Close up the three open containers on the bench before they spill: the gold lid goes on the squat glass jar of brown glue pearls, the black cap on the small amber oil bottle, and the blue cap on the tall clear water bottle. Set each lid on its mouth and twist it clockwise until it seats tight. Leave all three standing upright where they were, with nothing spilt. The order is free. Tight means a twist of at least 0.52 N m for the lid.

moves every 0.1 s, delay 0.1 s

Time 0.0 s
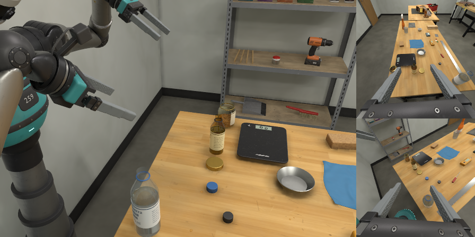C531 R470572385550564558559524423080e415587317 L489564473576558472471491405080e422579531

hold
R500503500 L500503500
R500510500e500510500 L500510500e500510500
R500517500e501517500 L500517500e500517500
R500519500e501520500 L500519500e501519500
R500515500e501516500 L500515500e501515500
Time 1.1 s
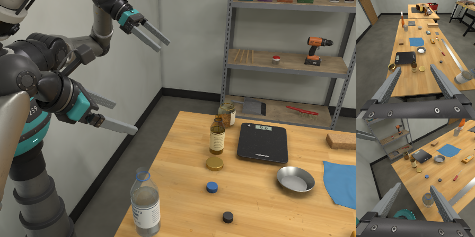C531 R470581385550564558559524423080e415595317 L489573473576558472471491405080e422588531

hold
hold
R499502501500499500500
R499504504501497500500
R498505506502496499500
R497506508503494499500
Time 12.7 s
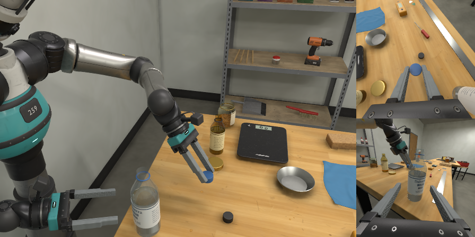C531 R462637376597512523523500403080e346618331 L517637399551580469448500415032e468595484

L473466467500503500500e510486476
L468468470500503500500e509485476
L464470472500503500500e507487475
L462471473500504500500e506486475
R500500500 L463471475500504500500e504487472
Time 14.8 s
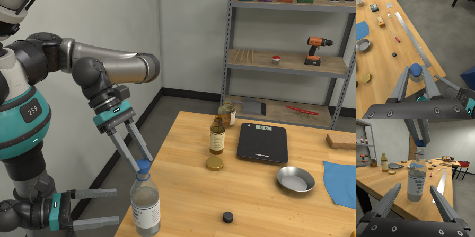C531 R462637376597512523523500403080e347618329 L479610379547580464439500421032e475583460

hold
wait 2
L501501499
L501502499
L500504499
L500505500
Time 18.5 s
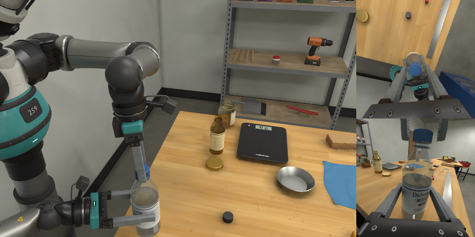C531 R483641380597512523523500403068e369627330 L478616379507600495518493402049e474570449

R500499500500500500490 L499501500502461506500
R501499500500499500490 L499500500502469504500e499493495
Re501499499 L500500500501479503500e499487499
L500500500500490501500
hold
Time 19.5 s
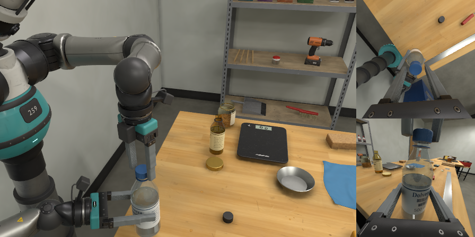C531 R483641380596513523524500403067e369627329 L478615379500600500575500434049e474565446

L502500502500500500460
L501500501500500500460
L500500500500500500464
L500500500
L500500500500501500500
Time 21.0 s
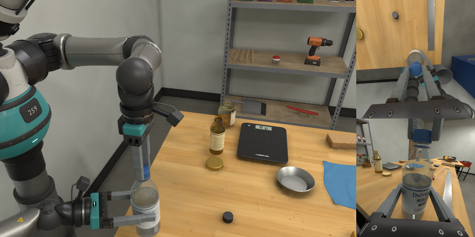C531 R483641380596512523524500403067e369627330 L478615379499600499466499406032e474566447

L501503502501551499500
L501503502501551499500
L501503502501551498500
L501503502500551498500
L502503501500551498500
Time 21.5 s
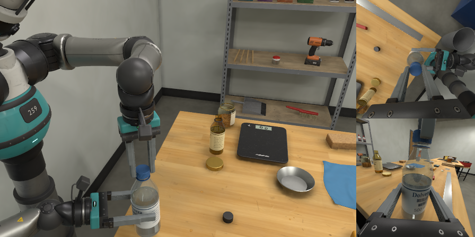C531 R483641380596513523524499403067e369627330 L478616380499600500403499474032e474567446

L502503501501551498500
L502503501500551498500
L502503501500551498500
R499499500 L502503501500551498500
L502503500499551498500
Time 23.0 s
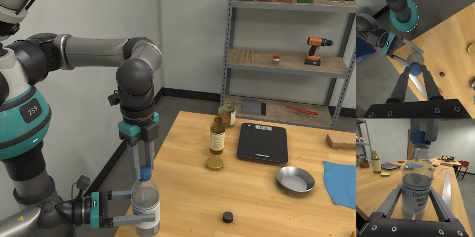C531 R483641380597512521521500402067e369628331 L478616380500600500568500573032e474567446

L500502500500510500500
R499500501499497500500
hold
hold
L500500500500500500500
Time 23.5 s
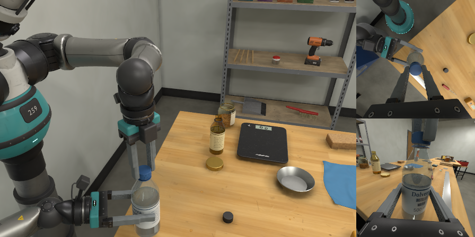C531 R483641380597512520521501402067e368628331 L479616380500600500576500565032e474567447

hold
hold
R499500501
R499500501499498500513 L500500500500502500516
hold
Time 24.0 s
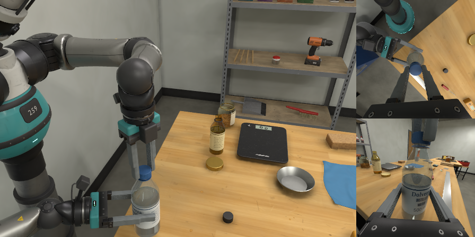C531 R483641380597512522522500402067e369628330 L479616380500600499575501566032e474567447

hold
hold
R498500499 L500498500
R494499498 L499494500501502500500
R487498497 L499487500
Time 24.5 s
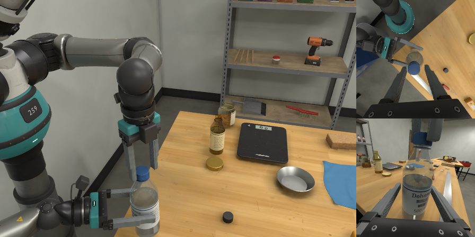C531 R483641380596513523523500403080e369627329 L479616380500600499576501565048e474567447

R476497494 L501480500500499499500e498481501
R467496495 L505479501499491498500e498478504
R464495501500499501500 L511487501497479497500e499486506
R467496512500497502500 L517500502495469496500e502499509
R476497528499495504500 L521512503494462495500e503505513
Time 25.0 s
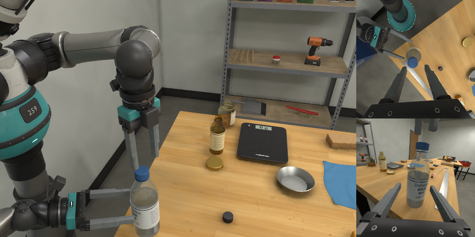C531 R469639379596514524524499403080e355621327 L481607380503600498566500575048e473559448

R485497543499493505500 L523519502492458495500e503508513
R492499550498492506500 L524521502491456496500e503511513
R500500552497492507500 L524521502489456497500e503512513
R512500549497491508500 L524520503488456497500e503515511
R523500544497490508500 L524521503487456498500e502516511
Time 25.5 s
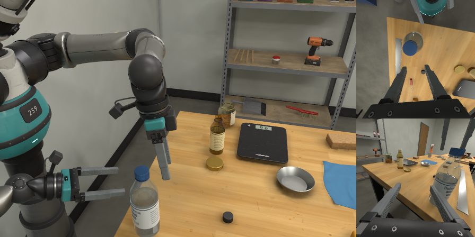C531 R461638401591524535536500407080e363625329 L493617381516598490494511599048e475564454

R535501539496490507500 L524521502485457498500
R540501535496490507500 L524521503484458499503
R541500532496491507500 L524520503483458500500
R538500527497492506500 L523520502482458501500
R529499520498494504500 L523520502480459501500
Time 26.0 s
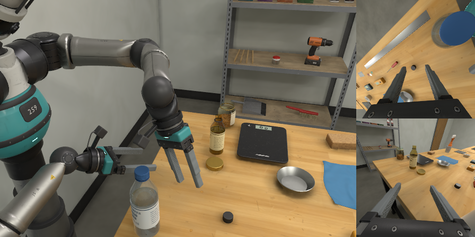C531 R480638423579538548552500415080e398630338 L507628383530594482425535557051e476573460

R518499513498496502500 L524519503479459502500
R508500506 L523519503478460503500
R502500501500500501500 L523520503477461503500
L523520503476462504500
L523519503475463504500
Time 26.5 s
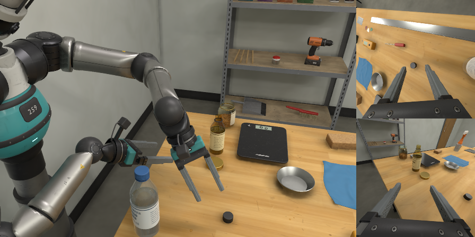C531 R488638430574543552558500418080e411627341 L519640384543587474411536474051e474586464

L522519503475465505500
L520517502477469505500
L515513502482476504500
L510509501488485502500
L504504500494493501500
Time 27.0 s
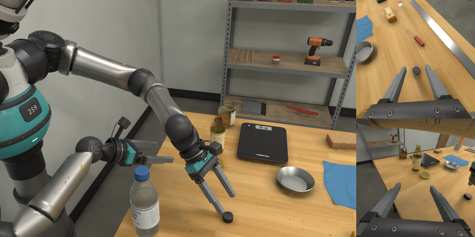C531 R488638430574543552558500418080e411627341 L531649385553579468444504418051e470599465

L501500500
hold
hold
L500507500
L501515499
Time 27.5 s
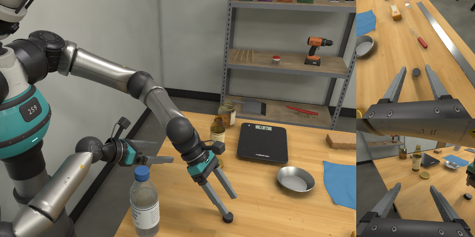C531 R488638430574543552558500418080e411627341 L532650385554577467449499414051e469600465

L501521499
L501523500
L500519500
L500513499
L500506500
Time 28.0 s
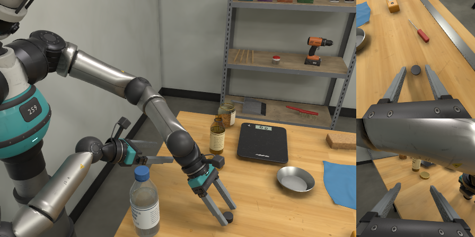C531 R488638430574543552558500418080e411627341 L532661385554578467449499414051e468604463

hold
hold
L500500500500500500460
L500500500500500500460
L500500500500500500460
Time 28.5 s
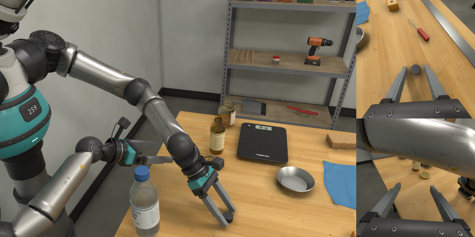C531 R488638430574543552558500418080e411627341 L532662385554578467449500414042e467605463

L500500500500500500463
hold
hold
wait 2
R492495503 L500490501
R484491508e497508506 L500479504
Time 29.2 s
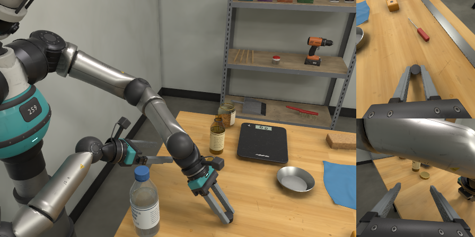C531 R488638430574543552558500418080e411627341 L532662385554578467449500414026e467605463

R480487515 L501470514500499500500
R482485520 L503467526500498500500
R496487525 L505469539500497500500
R514492527 L505474549500497500500e498483542
R532499525 L505477554500497500500
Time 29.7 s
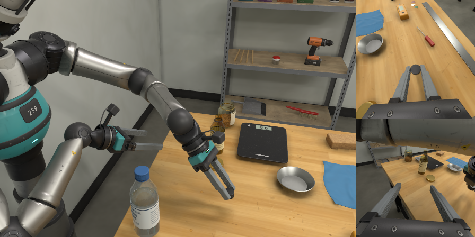C531 R481631438574543552558500418080e413631349 L533647396555577469451500413026e469599475

R543504522 L505478554500496500500
R549508517e524490522 L505478553500496501500
R551511512500500499500e522489520 L505477554500496501500
R550512509e521486518 L505477555500496500500
R546510507e520484517 L505477554501497500500
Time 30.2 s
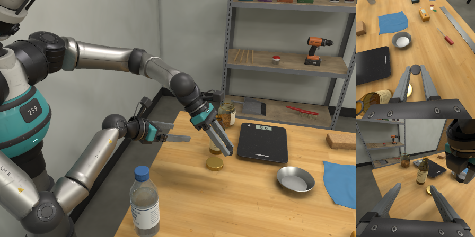C531 R504634450574543552557500418080e426626362 L536634426557577473458499409026e463591498

R536508505e516487515 L505477552501497500500
R525506503e511491511 L504479549500496500500
R513503501500500500500e505495506 L503484539
L502489527500498500500
L502494513
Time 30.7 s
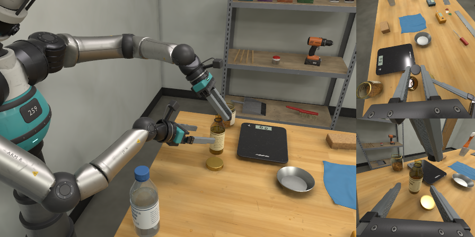C531 R521638453574542552558500418080e434619369 L538622453559577477463500407026e454583513

L501498504
hold
hold
L495501502
L490501504
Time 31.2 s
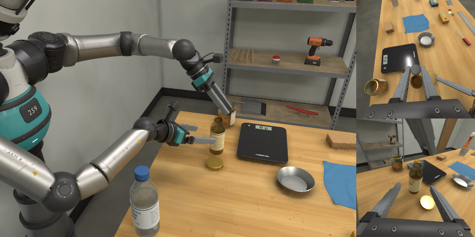C531 R521638453574542552557500418080e434619369 L539621457559577477464500407026e453582515

L488502506
L487504506
L491505504
L495504502
hold
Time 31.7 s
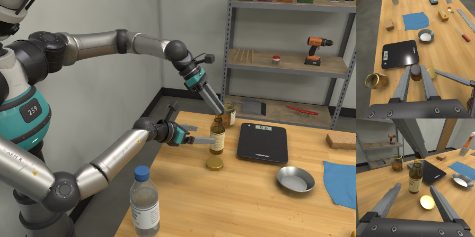C531 R521638453574542552557500418080e434619369 L533622459559577477464500407026e448581519

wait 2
L500501500
L500502501
L500503501
L500504500
L500505500
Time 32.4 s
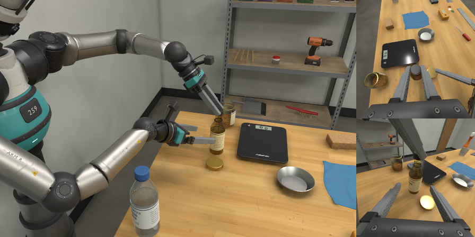C531 R521638452574542552557500418080e434619369 L533624460559577477464500407026e447581519

L500505500
L500505500
L500505500
L500506500
L500506500
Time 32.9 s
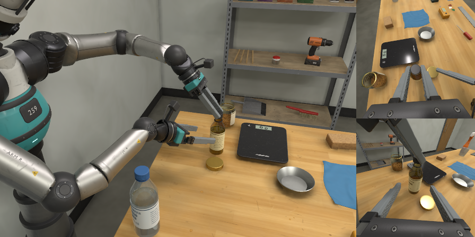C531 R521638452574542552557500418080e434619369 L533626460559577477464500407026e447582519

L500505500
L500507500
L500508500
hold
hold
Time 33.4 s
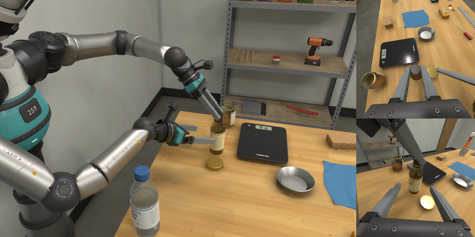C531 R521638452574542552557500418080e434619369 L533627459560577477464500407026e447582519

Re504495496
Re510487491
R502500499e514480488
R502500499e514478489
Re514477491
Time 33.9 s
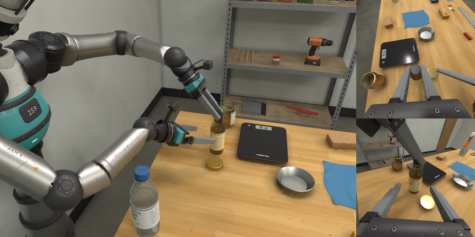C531 R521638453574542552558500418080e438614366 L533627459560577477464500407026e447582519

R501500499500500500500e513477493
Re513475495
R501500499e510479497
Re505489498
R501501500
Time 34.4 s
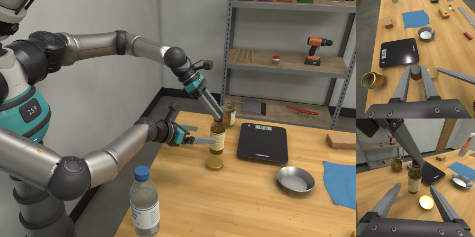C531 R521638452574542552557500418080e444602363 L533627460560577477464500407026e447582519

hold
hold
L500508501501500502516
L500505501
R502501501 L501499500
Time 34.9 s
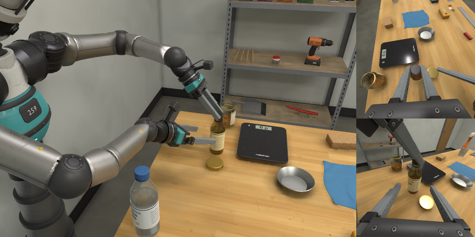C531 R521638452574542552558500418080e444602363 L532628460559577477464500407029e447582519

R504503504 L500495500499496506500
R508506508 L499499500498491513500
R515510513 L500503500499487520500
R520512516 L500504500499483524500
R521513516 L499502499500480525500
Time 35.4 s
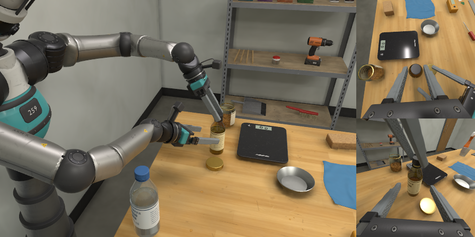C531 R525640456574543552558500418080e445602369 L533628460546587483477493403042e453583514

R521513515 L498502499500477524500
R518510512 L498501499499470519500
R513507509499500499460 L498501500497463513500
R506503505499500499460 L499500501496458509500
R501501502500500500460 L500500500496455507500
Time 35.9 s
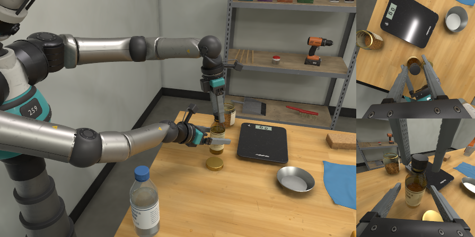C531 R535647463574542552558500418076e445601387 L532629460515599494532490406042e466581497

R501500499500500500460 L500500500497453506500
R500500499500500500460 L500501500497453505500
R500500500500500500460 L500500500497453505500e504498492
R500500500500500500490 L499501500498452505500
R500500500500500500490 L500500500499452505500
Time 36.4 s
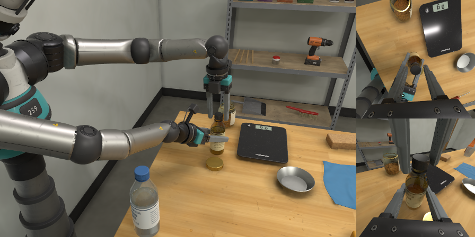C531 R536647464574542552558500418049e445600388 L532629460506600497594493466042e469581492

R500500500500500500490 L500500500500454505500
L500500500500462503500
L499500500501472502500
L499501501501485501500
L500500500500495500500
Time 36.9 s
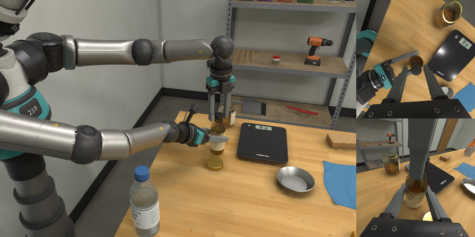C531 R536647464574542552558500418049e445600388 L532629460500600500591500541042e471581487

hold
hold
L502500499500501500492
L503500499500500500460
L502500499500500500462
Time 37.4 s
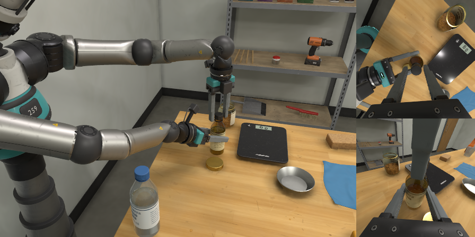C531 R536647464574542552558500418049e445600388 L532629460500600500590500544038e471581487

hold
hold
L500501500500501500500
L500502500500506500500
L500504500500514500500
